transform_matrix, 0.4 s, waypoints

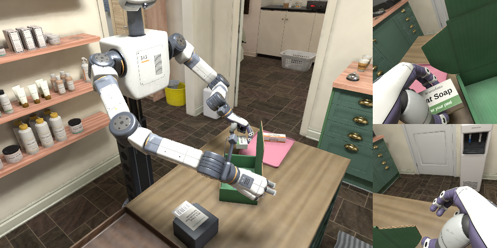R 774 -140 188, -1 71 -71, 100 2 0, 46, tips 14 16 124, 24 78 125, 6 77 125, -10 40 66, -22 39 59. L 536 148 114, 24 -19 -95, -80 -60 -8, 47, tips 15 -15 124, 24 -77 125, 7 -77 125, -10 -42 56, -22 -41 51. Base. Camera 1027 -797 820, -57 65 -50, 76 64 -4
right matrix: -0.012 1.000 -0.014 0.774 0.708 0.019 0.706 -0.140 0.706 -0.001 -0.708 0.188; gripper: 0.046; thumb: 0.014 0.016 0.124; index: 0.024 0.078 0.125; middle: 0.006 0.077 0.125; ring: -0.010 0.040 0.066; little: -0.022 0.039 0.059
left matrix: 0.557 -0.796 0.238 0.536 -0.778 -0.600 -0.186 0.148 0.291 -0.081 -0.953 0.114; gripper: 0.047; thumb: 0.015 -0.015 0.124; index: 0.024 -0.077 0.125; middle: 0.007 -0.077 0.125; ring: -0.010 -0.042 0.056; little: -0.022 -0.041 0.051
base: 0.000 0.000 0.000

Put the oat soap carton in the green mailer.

right index: 0.024 0.077 0.125; little: -0.021 0.039 0.059
left matrix: 0.539 -0.809 0.235 0.611 -0.789 -0.582 -0.194 0.014 0.294 -0.081 -0.952 0.108; gripper: 0.033; thumb: 0.017 -0.029 0.122; index: 0.023 -0.071 0.125; middle: 0.006 -0.071 0.124; ring: -0.010 -0.042 0.057; little: -0.021 -0.041 0.051
